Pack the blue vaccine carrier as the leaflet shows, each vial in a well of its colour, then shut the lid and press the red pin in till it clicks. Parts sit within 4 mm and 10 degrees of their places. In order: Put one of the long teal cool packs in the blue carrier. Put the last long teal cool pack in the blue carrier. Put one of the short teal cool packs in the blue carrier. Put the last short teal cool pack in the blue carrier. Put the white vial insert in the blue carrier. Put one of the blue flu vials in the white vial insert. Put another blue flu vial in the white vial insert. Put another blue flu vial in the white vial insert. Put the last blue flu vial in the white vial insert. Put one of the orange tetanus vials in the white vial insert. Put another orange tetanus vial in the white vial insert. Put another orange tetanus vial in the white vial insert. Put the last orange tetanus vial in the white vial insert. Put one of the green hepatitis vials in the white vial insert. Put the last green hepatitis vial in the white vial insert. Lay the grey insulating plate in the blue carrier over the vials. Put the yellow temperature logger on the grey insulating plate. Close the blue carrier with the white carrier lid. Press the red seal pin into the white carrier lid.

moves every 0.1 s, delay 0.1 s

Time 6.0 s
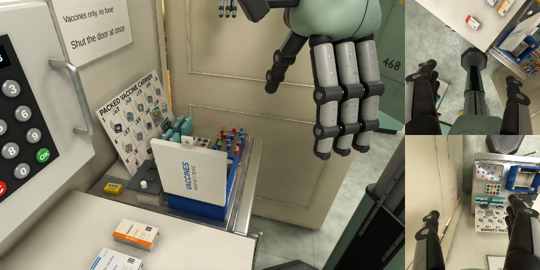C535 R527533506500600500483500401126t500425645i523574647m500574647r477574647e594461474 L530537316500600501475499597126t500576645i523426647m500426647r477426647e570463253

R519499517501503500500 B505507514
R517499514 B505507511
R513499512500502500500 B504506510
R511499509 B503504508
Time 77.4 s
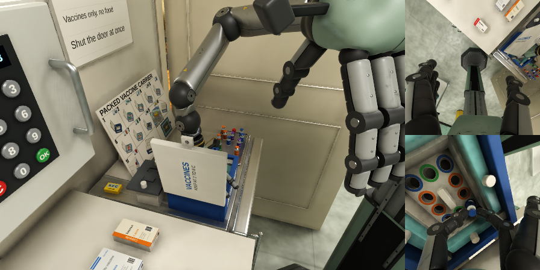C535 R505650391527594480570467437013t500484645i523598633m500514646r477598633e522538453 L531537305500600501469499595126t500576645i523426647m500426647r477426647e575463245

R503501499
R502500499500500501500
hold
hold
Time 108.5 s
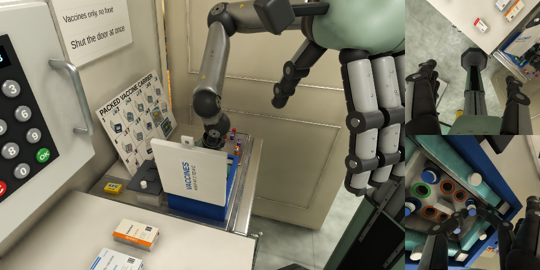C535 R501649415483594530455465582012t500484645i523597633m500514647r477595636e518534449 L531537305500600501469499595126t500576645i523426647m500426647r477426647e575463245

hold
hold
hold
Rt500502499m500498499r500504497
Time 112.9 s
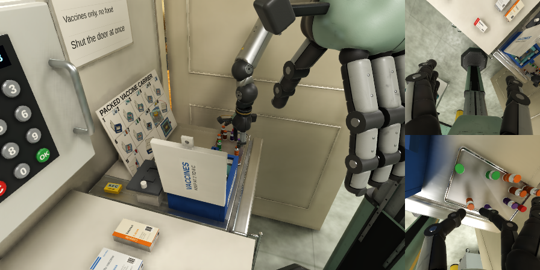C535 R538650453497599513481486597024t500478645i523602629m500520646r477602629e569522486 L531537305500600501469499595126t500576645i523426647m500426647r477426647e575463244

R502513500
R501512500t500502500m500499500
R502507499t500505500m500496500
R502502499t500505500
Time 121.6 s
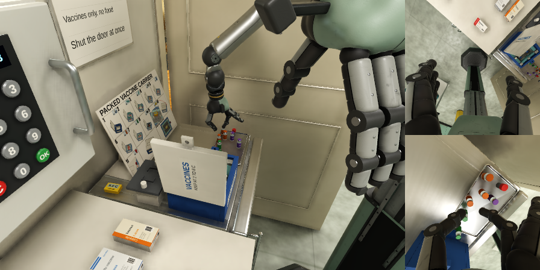C535 R521647476514599505593486535024t500478645i523602630m500520647r477599632e563524484 L531537306500600501469499595126t500576645i523426647m500426647r477426647e575463244

hold
hold
hold
hold
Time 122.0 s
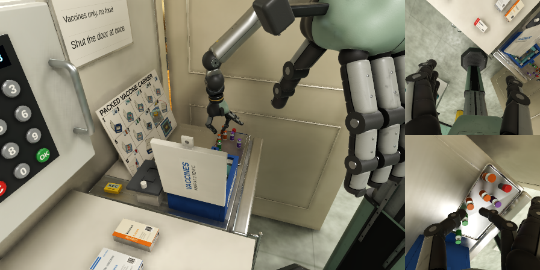C535 R521649476514599505593486534024t500478645i523602630m500520647r477599632e561524483 L531537305500600501469499595126t500576645i523426647m500426647r477426647e575463244

hold
hold
hold
R501505498
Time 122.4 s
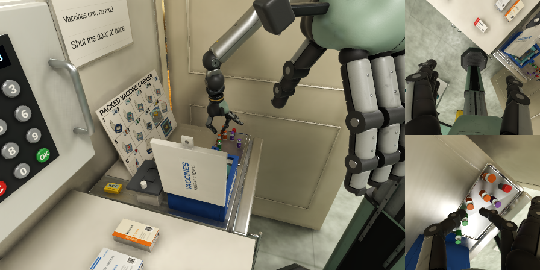C535 R521649476514599505593486534024t500478645i523602630m500520647r477599632e561524483 L531537305500600501469499595126t500576645i523426647m500426647r477426647e575463244

R501512498
R501514498
R502511498t500501500m500498500r500503497
R502506499500500501500t500505500m500495500
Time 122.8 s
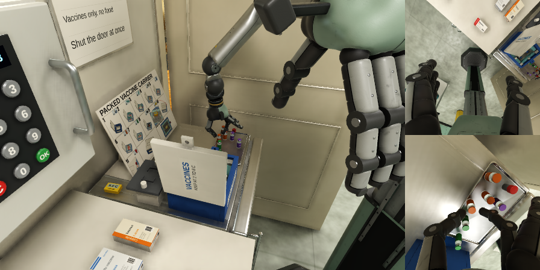C535 R521654475514599505593485534024t500478645i523602630m500520647r477599632e557525482 L531537305500600501469499595126t500576645i523426647m500426647r477426647e575463244

R501502499
Rt500505500m500495500
Rt500505500m500495500
R501499500t500505500m500495500
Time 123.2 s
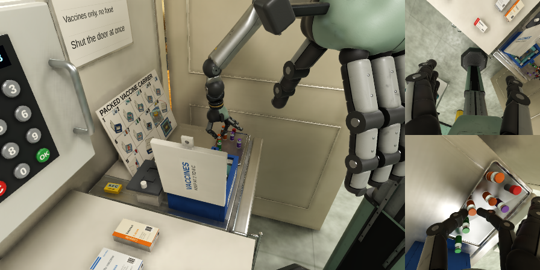C535 R521656475513599505593486534014t500483645i523602630m500515647r477599632e556525482 L531537305500600501469499595126t500576645i523426647m500426647r477426647e575463244

Rt500501500m500497499r500503497
Rt500500499i500498502r500502498
Ri500497503r500502499
R502497499t500501499i500496503
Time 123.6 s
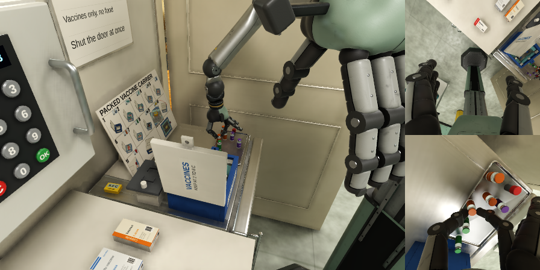C535 R521656475513599505593486534013t500483645i523602630m500514647r477598633e556525482 L531537305500600501469499595126t500576645i523426647m500426647r477426647e575463244

R502489499i500499501m500498499
R501479500i500499500r500499500
R501467500i500498501r500497502
R500457499
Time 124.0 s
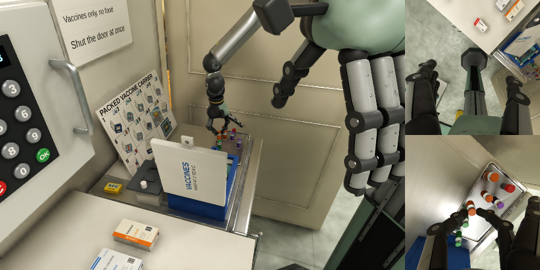C535 R521649475513599505593486534013t500483645i523598633m500514647r477599632e560524483 L531537305500600501469499595126t500576645i523426647m500426647r477426647e575463244

R500454493501499499500
R499455484
R496468468501498497500
R494482453501497496500
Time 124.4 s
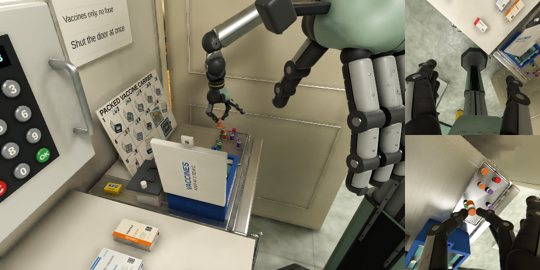C535 R520631471513599505593486535013t500483645i523597634m500514647r477597634e570522486 L532537305500600501469499595126t500576645i523426647m500426647r477426647e575463244

R491492443502497496500
R491498442502497495500
R492500442502496495500
R492499441501496496500
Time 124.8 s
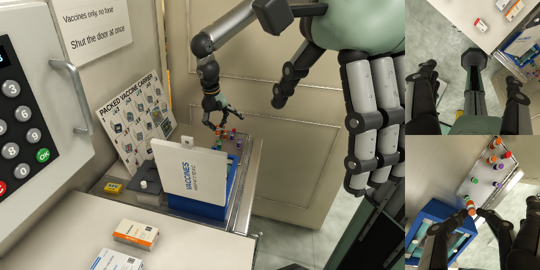C535 R516628447520598509589478539013t500483645i523597634m500514647r477597634e554523481 L531537305500600501469499595126t500576645i523426647m500426647r477426647e575463244

R493499441501497496500e448502466
R494500442502497496500e446498458
R493499440502496496500e448493452
R493500441501497496500e451489447
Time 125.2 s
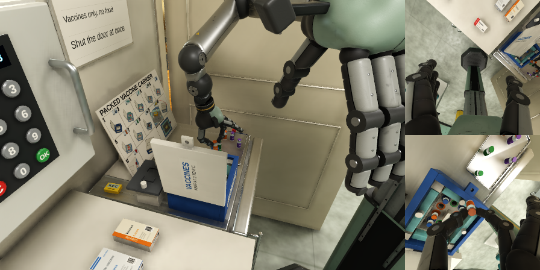C535 R511628421525596514586472543013t500483645i523597634m500514647r477597634e531523466 L531536306500600500469499595126t500576645i523426647m500426647r477426647e575463244

R493506446501497496500e457495445
R494514451502497497500
R498527466501498498500
R500536481
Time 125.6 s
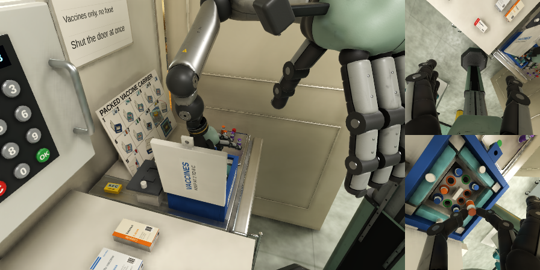C535 R508633398529594517582466546013t500483645i523597634m500514647r477597634e512522443 L531537305500600501469499595126t500576645i523426647m500426647r477426647e575463245

R501533494
R502524499
R502512500
R501503500
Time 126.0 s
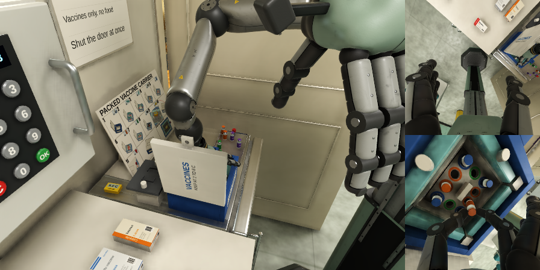C535 R508646396529594518582466546013t500483645i523597634m500514647r477597634e509531434 L531537305500600501469499595126t500576645i523426647m500426647r477426647e575463245

hold
hold
hold
hold
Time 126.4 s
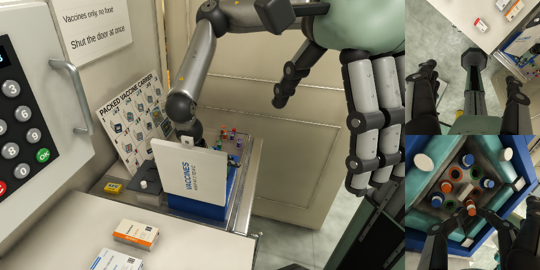C535 R507646396529594517582466546013t500483645i523597634m500514647r477597634e509531434 L531537305500600501469499595126t500576645i523426647m500426647r477426647e575463245

hold
R501500499501500499500
R501501498502500499500
R501502498
R501503499
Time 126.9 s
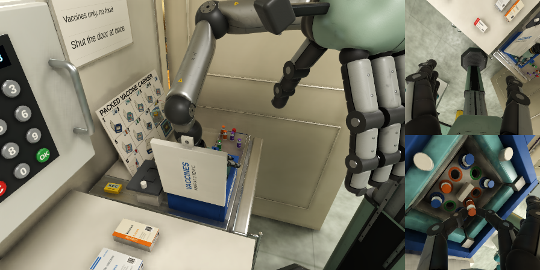C535 R507647396530594519582465546013t500483645i523597634m500514647r477597634e509532433 L531537305500600501469499595126t500576645i523426647m500426647r477426647e575463245

R500502499
R499501499
R500501499
R502502500499500502500
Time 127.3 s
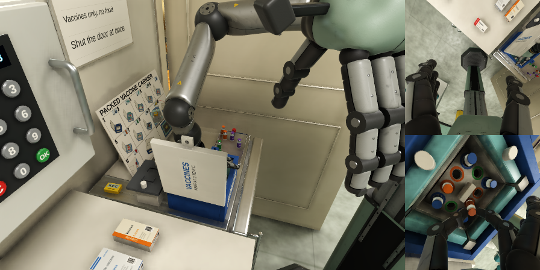C535 R507648395530594519582465546013t500483645i523597634m500514647r477597634e508532431 L531537305500600501469499595126t500576645i523426647m500426647r477426647e575463245

R503503500
R503503501499500502500
hold
hold
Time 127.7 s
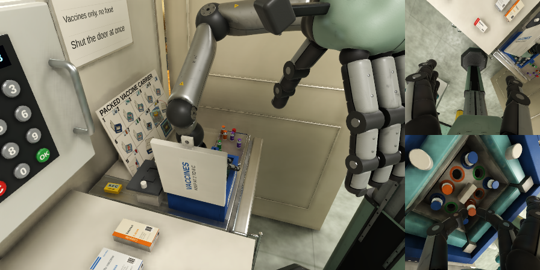C535 R507650396527595518582467546013t500483645i523597634m500514646r477597634e509533433 L531537305500600501469499595126t500576645i523426647m500426647r477426647e575463245

hold
Rm500499500
R502498499t500501500
Rt500499500m500501500
hold
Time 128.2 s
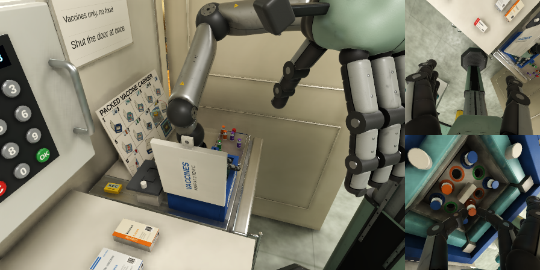C535 R507649396527595518582468546013t500483645i523597634m500514647r477597634e509533433 L531537305500600501469499595126t500576645i523426647m500426647r477426647e575463245

R501499500t500498500m500501500
Rm500501500
Rt500498500m500501500
Rt500499500i500503498m500502500r500503498
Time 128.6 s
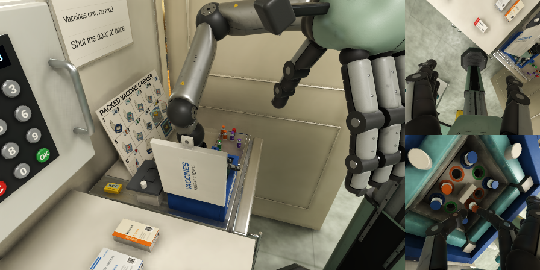C535 R507649396527595517582468546016t500481645i523597634m500515647r477597634e509533433 L531537305500600501469499595126t500576645i523426647m500426647r477426647e575463245

Ri500504497r500504497
R501498500i500504497r500504497
R501490500i500503498r500503498
R502480503t500499500i500502498m500502500
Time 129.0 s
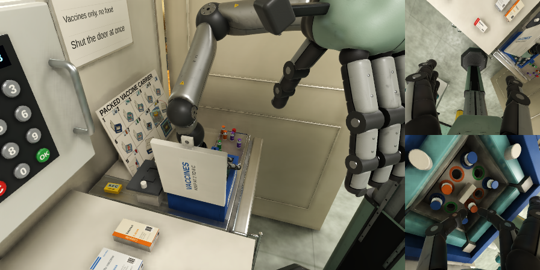C535 R507649396527595518582467546019t500481645i523601631m500517647r477601630e509533433 L531537305500600501469499595126t500576645i523426647m500426647r477426647e575463245

R504471513499500501500t500498500m500503500e507480521
R507467526499500502500r500501499e513476532
R510477541499500502500t500498500
R512490552499500502500
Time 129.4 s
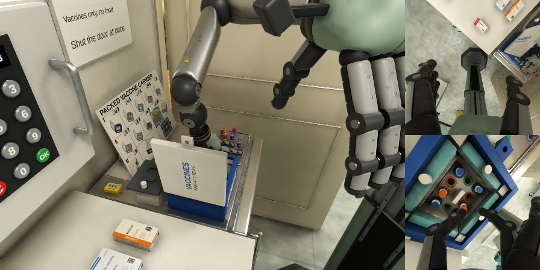C535 R509637403525595516583470547023t500479645i523602629m500520647r477601631e513525443 L531537305500600501469499595126t500576645i523426647m500426647r477426647e575463245

R513497558498500503500
R514498557498500503500
R514499556499500503500
R514499555499499503500
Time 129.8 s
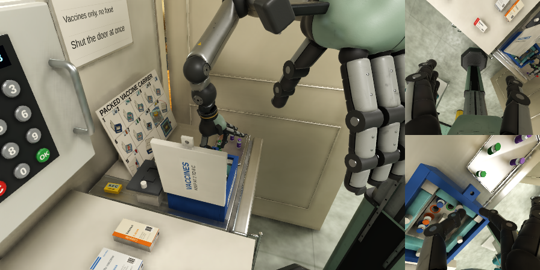C535 R515636429522597513584475548024t500478645i523602629m500520647r477601631e529523465 L531537306500600501469499595126t500576645i523426647m500426647r477426647e575463245

R515499555498499503500
R515498555498500503500
R514498557499500503500
R514499557499500503500
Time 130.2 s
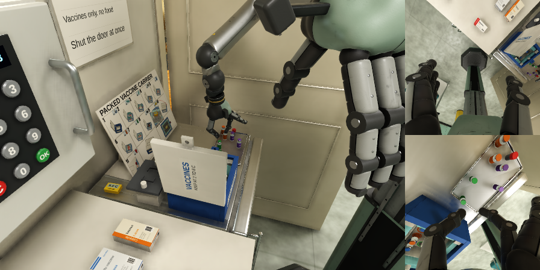C535 R521636453518598510585480549024t500478645i523602629m500520647r477601631e553523480 L531537305500600501469499595126t500576645i523426647m500426647r477426647e575463244

R513500555499500503500
R512504552499500503500
R511516543499500503500
R508527530
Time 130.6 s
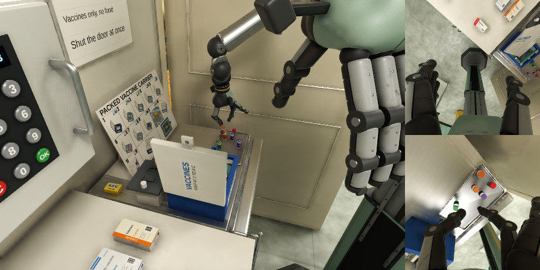C535 R527638477514599507585485550024t500478645i523602629m500520647r477601630e573524487 L531537305500600501469499595126t500576645i523426647m500426647r477426647e575463244

R505528516
R502522504e481496497
R501512499
hold
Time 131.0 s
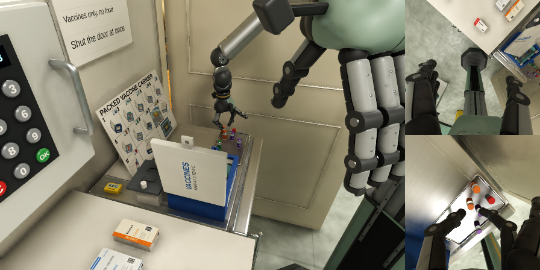C535 R528649483513599507585485550024t500478645i523602629m500520647r477601630e570523486 L531537305500600501469499595126t500576645i523426647m500426647r477426647e575463244

R502499499500500501500
hold
hold
hold
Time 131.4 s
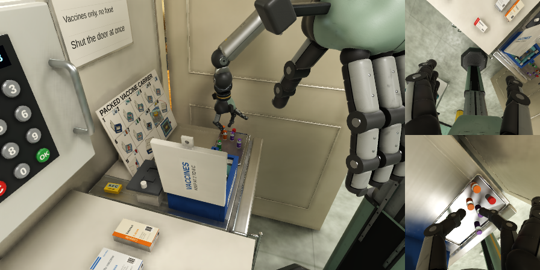C535 R529649483512599507586486550024t500478645i523602629m500520647r477601630e569523486 L532537305500600501469499595126t500576645i523426647m500426647r477426647e575463244

hold
hold
hold
hold
hold
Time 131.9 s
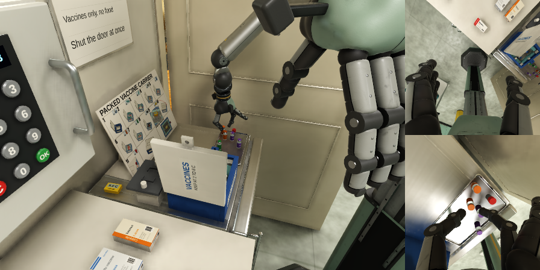C535 R528649483512599507585486550024t500478645i523602629m500520647r477601630e569523486 L531537305500600501469499595126t500576645i523426647m500426647r477426647e575463244

R502505499
R502511498
R502512498
R502511498t500502500m500498500
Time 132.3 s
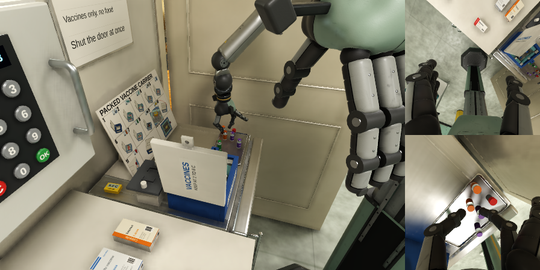C535 R529652483512599507585486550024t500478645i523602629m500520647r477601630e567523485 L531537305500600501469499595126t500576645i523426647m500426647r477426647e575463244

R502507499t500505500m500494500
Rt500505500
Rt500505500m500494500
R501499499t500505500m500494500
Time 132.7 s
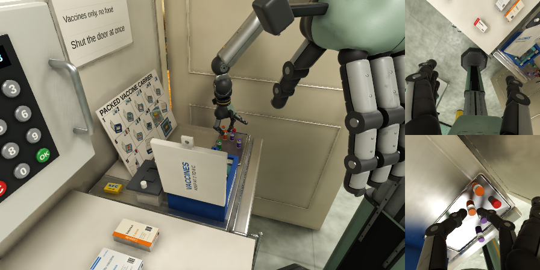C535 R529655483512599507585486550017t500482645i523602629m500516647r477601630e564524484 L531537305500600501469499595126t500576645i523426647m500426647r477426647e575463244

Rt500503500m500497500
Rt500501499i500499501m500497498r500500499
Rt500501499i500498502r500499500
Ri500497503
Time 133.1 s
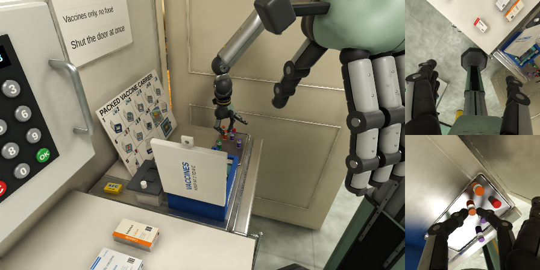C535 R529655482512599507585486550013t500484645i523602629m500514647r477601631e564524484 L531537305500600501469499595126t500576645i523426647m500426647r477426647e575463244

R502497500i500497503r500501499
R502488500
R501476500i500497502
R501462500e521490506
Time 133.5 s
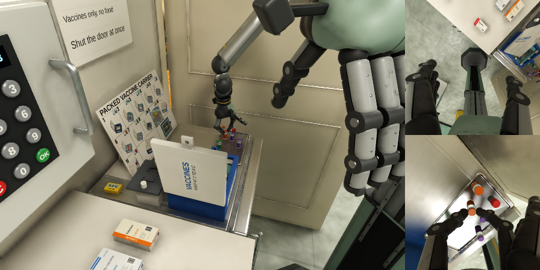C535 R529654483512599507585486550013t500483645i523599632m500514646r477596635e566523485 L531537305500600501469499595126t500576645i523426647m500426647r477426647e575463244

R501454497500501500500
R498453487500507499500
R495459474501516497500
R491473458501526496500
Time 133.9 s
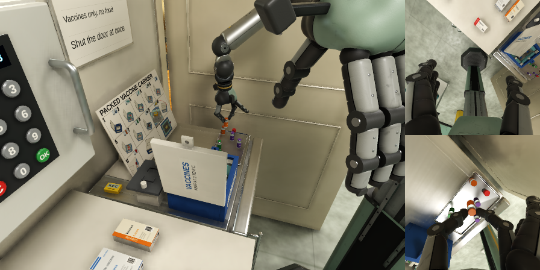C535 R528636480512599506588486546013t500483645i523597634m500514646r477596635e576519487 L532537305500600501469499595126t500576645i523426647m500426647r477426647e575463244

R487488445501534495500
R486496439501537495500
R486498439500538495500
R487499439499539495500
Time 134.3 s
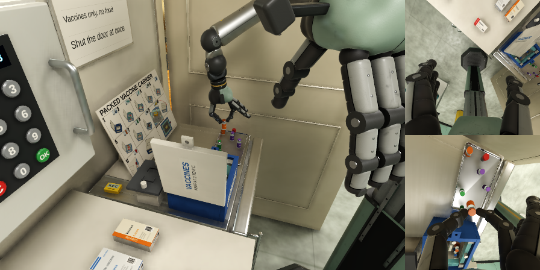C535 R523628459520598501598480501013t500483645i523597634m500514646r477596635e565521485 L531537305500600501469499595126t500576645i523426647m500426647r477426647e575463244

R488498439498538495500
R489498439497538495500
R489499440496538496500
R489503441496538496500
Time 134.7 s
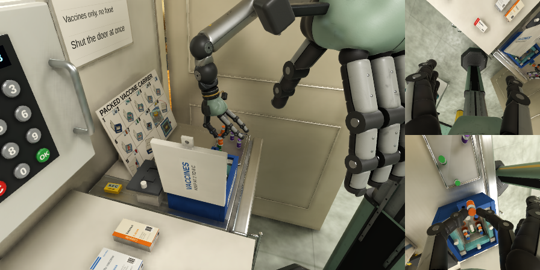C535 R516628432523596486581473448013t500483645i523597634m500514646r477596635e551522479 L531537305500600501469499595126t500576645i523426647m500426647r477426647e575463244

R491510446496534497500
R494524461497525498500
R497536477497515500500
R499535491498507501500
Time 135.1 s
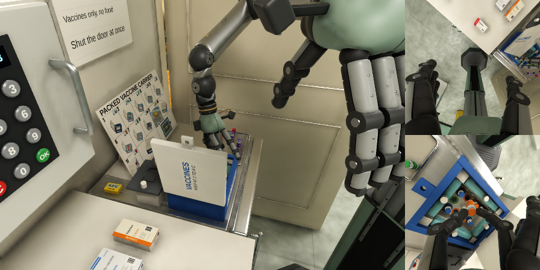C535 R511634409518594472546467417013t500483645i523597634m500514646r477596635e542526474 L531537305500600501469499595126t500576645i523426647m500426647r477426647e575463244

R501528499
R501515501
hold
hold
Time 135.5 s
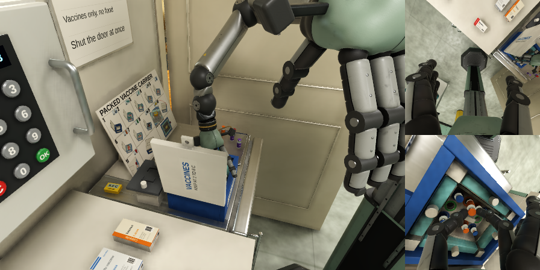C535 R511646407515594470541466415013t500483645i523597634m500514646r477596635e539531471 L531537306500600501469499595126t500576645i523426647m500426647r477426647e575463244

hold
hold
hold
hold
